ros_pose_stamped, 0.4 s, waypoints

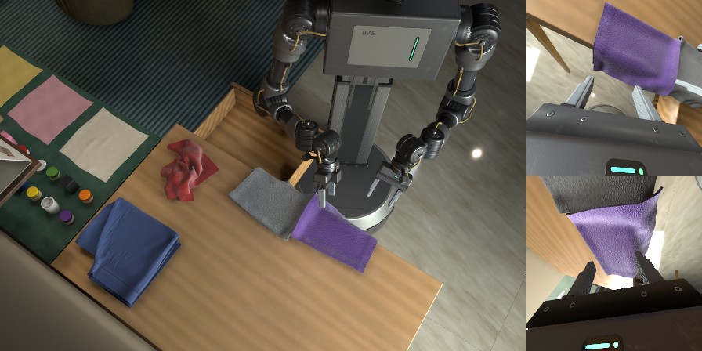R 437 -130 911, 52 10 -85, -80 41 -44, 69. L 419 52 900, 51 -35 -79, -36 -92 18, 69. Base. Camera 1165 -241 2482, -45 -6 -89, -9 100 -3
right_pose: {position: {x: 0.4369, y: -0.1296, z: 0.9110}, orientation: {x: -0.530, y: 0.802, z: -0.107, w: 0.254}}
right_gripper: {position: 0.0692}
left_pose: {position: {x: 0.4186, y: 0.0519, z: 0.8998}, orientation: {x: 0.934, y: -0.147, z: 0.294, w: 0.140}}
left_gripper: {position: 0.0694}
base: {forward: 0.0000, left: 0.0000, turn_left: 0.000}

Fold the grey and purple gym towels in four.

right_pose: {position: {x: 0.4796, y: -0.1361, z: 0.9079}, orientation: {x: -0.714, y: 0.661, z: -0.147, w: 0.178}}
right_gripper: {position: 0.0722}
left_pose: {position: {x: 0.4349, y: 0.0173, z: 0.8959}, orientation: {x: 0.937, y: -0.161, z: 0.288, w: 0.115}}
left_gripper: {position: 0.0724}
base: {forward: 0.0001, left: 0.0000, turn_left: 0.000}
